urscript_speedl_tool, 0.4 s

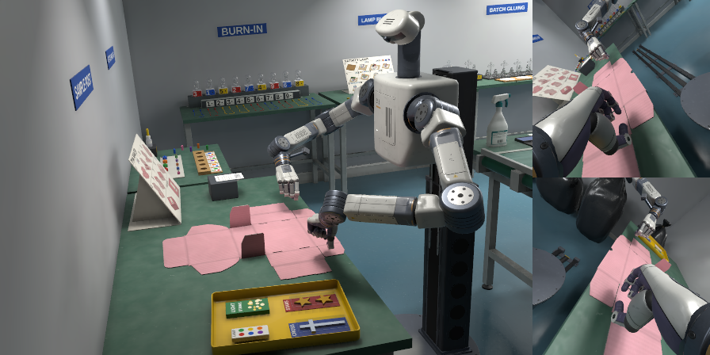R 54 701 1841, 3 98 -17, 20 -17 -96, 10, tips 18 29 106, 18 65 107, 6 44 75, -10 40 66, -22 39 60. L 134 700 1457, -5 98 18, 20 18 -96, 10, tips 18 -29 107, 18 -64 107, 6 -43 75, -10 -40 66, -21 -39 60. Base. Camera 1544, -2 31 95, 100 7 0

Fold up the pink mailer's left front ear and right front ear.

speedl(in_tool([0.024, 0.000, 0.024, 0.00, 0.00, 0.00]), a=5) # right
rq_move(229) # right
set_thumb([0.000, 0.000, 0.000]) # right
set_index([0.000, 0.000, 0.000]) # right
set_middle([0.000, 0.000, 0.000]) # right
set_ring([0.000, 0.000, 0.000]) # right
set_little([0.000, 0.000, 0.000]) # right
speedl(in_tool([0.026, 0.001, 0.023, 0.00, 0.01, 0.00]), a=5) # left
rq_move(229) # left
set_thumb([0.000, 0.000, 0.000]) # left
set_index([0.000, 0.000, 0.000]) # left
set_middle([0.000, 0.000, 0.000]) # left
set_ring([0.000, 0.000, 0.000]) # left
set_little([0.000, 0.000, 0.000]) # left
set_base([0.000, 0.000, 0.000])
